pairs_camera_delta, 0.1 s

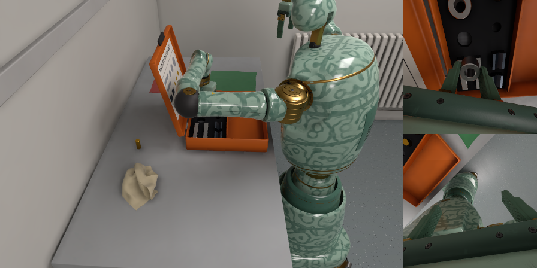R 352 -435 1323, 3 78 62, 56 -53 64, 110. L 3 -110 1324, 2 79 61, 92 22 -32, 33. Base. Camera 861, -2 -78 -62

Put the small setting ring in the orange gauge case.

R: position x=+0 y=+0 z=+0 | L: position x=-5 y=-7 z=+32 rotation rx=+0.6 ry=+1.4 rz=+1.0 grip=-10 | base forward=+0 left=+0 turn_left=+0.0
